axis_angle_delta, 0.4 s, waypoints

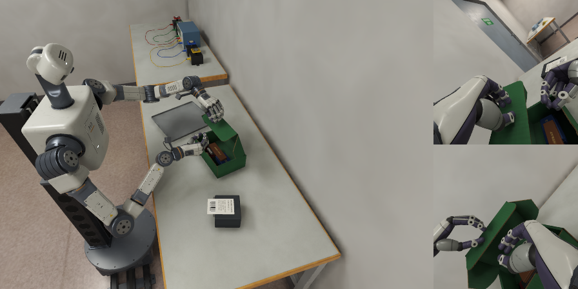R 568 73 997, 45 89 -1, 89 -45 0, 6, tips 15 36 124, 24 58 126, 7 57 126, -10 40 66, -22 39 60. L 633 115 1053, 34 -36 -87, -41 78 -48, 15, tips 17 -32 124, 21 -62 125, 4 -62 125, -13 -63 122, -28 -65 109. Base. Camera 538 -845 1807, 8 72 -69, 99 -11 0

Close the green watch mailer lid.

right position: 0.1 0.1 -0.1; rotation: 0.36 -0.38 0.85 0.1; gripper: 0.6; thumb: 0.0 0.0 0.0; index: 0.1 0.1 0.0; middle: 0.0 0.0 0.0; ring: 0.0 0.0 -0.1; little: 0.1 -0.1 0.0
left position: 0.2 0.0 0.9; rotation: -0.41 0.88 0.22 4.2; gripper: 2.1; thumb: -0.1 0.6 0.1; index: 0.0 -0.1 0.0; middle: 0.0 0.0 0.1; ring: 0.0 -0.1 0.0; little: 0.0 -0.1 0.0
base: 0.0 0.0 0.0
